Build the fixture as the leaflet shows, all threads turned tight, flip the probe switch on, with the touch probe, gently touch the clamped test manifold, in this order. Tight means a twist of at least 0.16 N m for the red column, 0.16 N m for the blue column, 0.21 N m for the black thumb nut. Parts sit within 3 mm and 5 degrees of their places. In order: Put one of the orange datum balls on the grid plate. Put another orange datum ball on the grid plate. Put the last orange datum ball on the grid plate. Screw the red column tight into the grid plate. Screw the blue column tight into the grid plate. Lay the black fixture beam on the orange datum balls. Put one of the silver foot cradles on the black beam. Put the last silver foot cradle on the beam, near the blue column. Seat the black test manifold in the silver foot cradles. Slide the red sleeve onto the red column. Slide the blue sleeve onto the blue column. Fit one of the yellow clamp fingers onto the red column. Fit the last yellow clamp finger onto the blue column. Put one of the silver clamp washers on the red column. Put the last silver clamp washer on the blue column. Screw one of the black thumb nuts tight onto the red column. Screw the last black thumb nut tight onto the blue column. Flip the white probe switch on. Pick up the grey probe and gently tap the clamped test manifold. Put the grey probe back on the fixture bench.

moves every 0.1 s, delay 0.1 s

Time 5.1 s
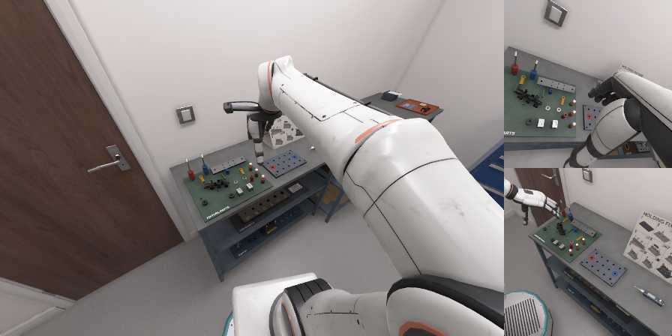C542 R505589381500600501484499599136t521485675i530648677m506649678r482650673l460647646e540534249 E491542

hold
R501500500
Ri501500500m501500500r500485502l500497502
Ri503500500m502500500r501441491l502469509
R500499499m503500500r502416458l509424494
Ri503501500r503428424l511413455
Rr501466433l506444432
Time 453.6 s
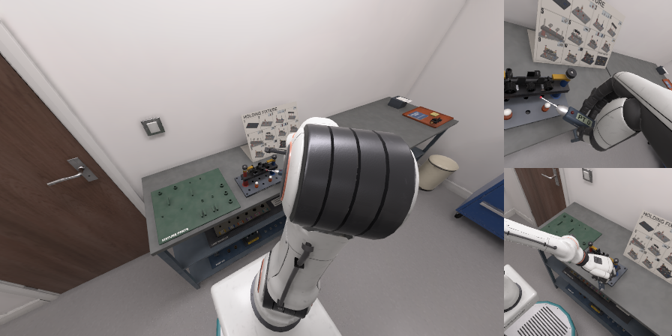C545 R546649396502600497532502595022t521544677i534587678m509588678r486560580l469559572e522531277 E472545

R490496491499515498500
R491496491499516499500
R489496489498520498500
R485495486498527497500
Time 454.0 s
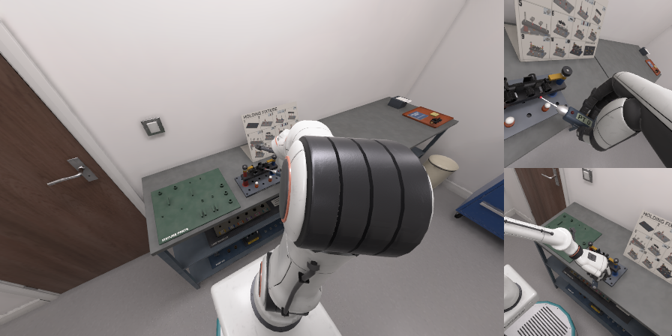C545 R543648393502600497551501586022t521544677i534587678m509588678r486560580l469559572e522531274 E472545

R483493484499530497500
R483494484499530497500
R485499491498523498500
R488506503498511499500
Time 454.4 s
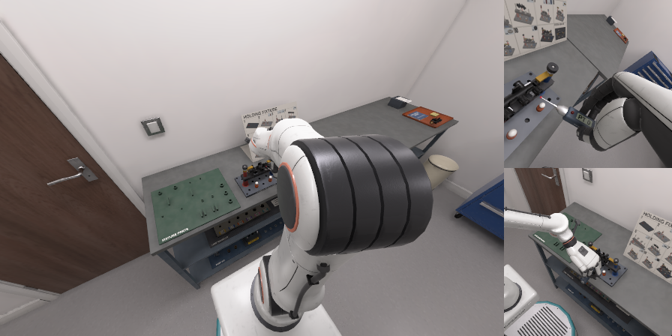C545 R536645386504600496583499556022t521544677i534587678m509588678r486560580l469559572e522531276 E472545

R493508506
R497504503498501500500
R500500500
hold
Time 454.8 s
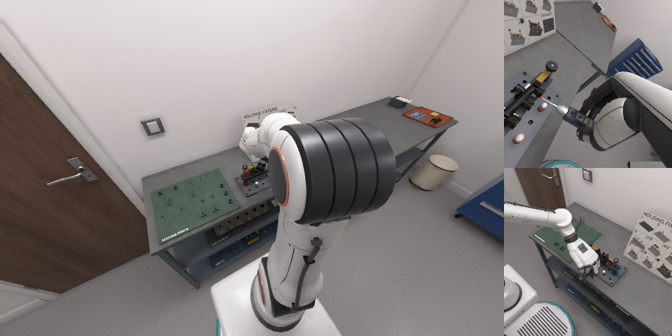C545 R533647387505600494588498547022t521544677i534587678m509588678r486560580l469559572e520532283 E472545

R500499499500499501500
R500499500
R500499501500500500500
R498499504
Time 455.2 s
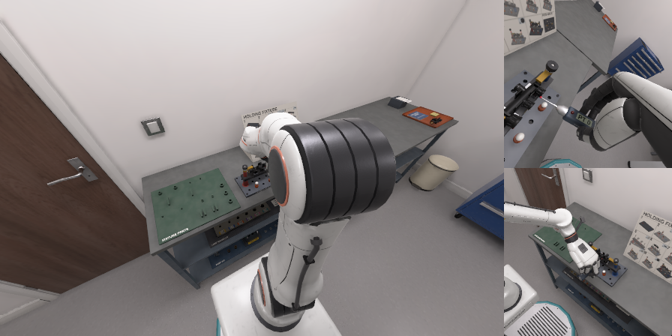C545 R533647387504600494588499548022t521544677i534587678m509588678r486560580l469559572e520532283 E472545

R497499506t504525492r499502499
R497499506
R497499505
R498499503
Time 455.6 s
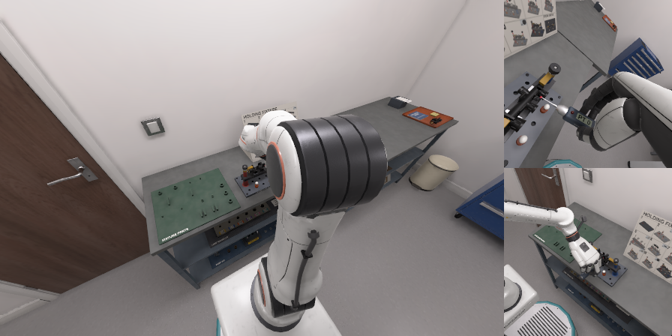C545 R532647389505600494588499548022t521544677i534587678m509588678r485561579l469559572e520532285 E472545

R499499502
hold
hold
hold
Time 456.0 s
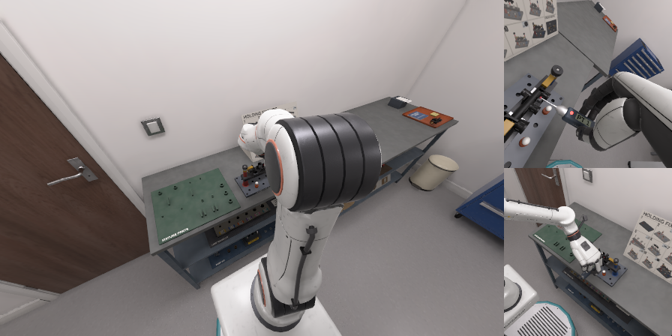C545 R531647391505600494588499548022t522544677i534587678m509588678r485561579l469559572e519532286 E472545

hold
hold
R501500500
hold
hold
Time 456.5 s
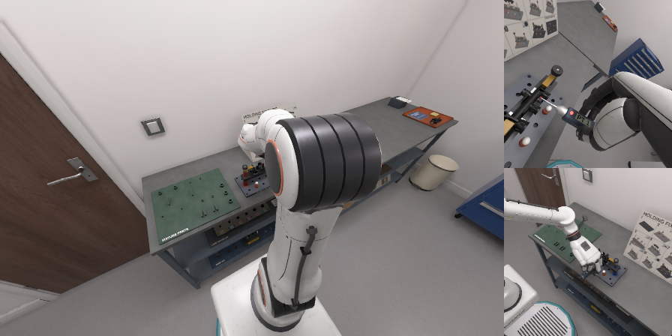C545 R531647391505600494588499548022t522544677i534587678m509588678r485561579l469559572e519532286 E472545

R501499498
R505498491
R509496485
R510492486500498500500
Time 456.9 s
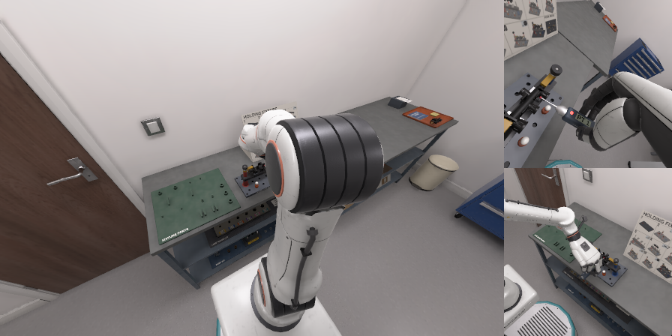C545 R533647388505600494588499548022t522544677i534587678m509588678r485561579l469559572e520532283 E472545

R509489493500493500500
R512496503500484501500t502526492
R515505512500475503500
R517510516500470503500
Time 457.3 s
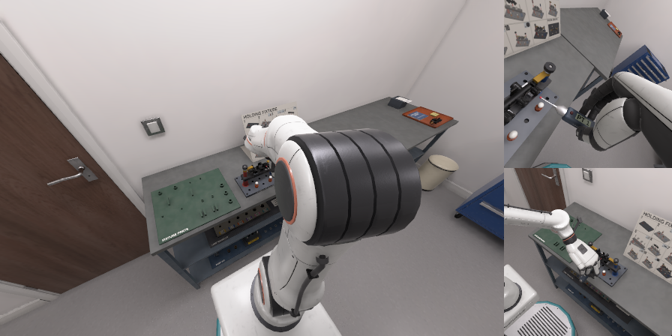C545 R537645387505600494581499558022t522544677i534587678m509588678r485561579l469559572e522531277 E472545

R517509516501470503500
R514507513502476502500
R511505510502482501500
R508504509502485501500
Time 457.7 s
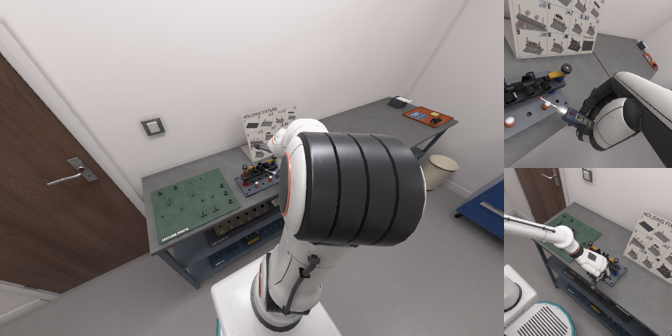C545 R544650394503600495547503588022t522544677i534587678m509588678r485561579l469559572e522531278 E472545

R509504509502486501500
R509504509502487501500
R509504509501488501500
R509504509501489501500t501525492
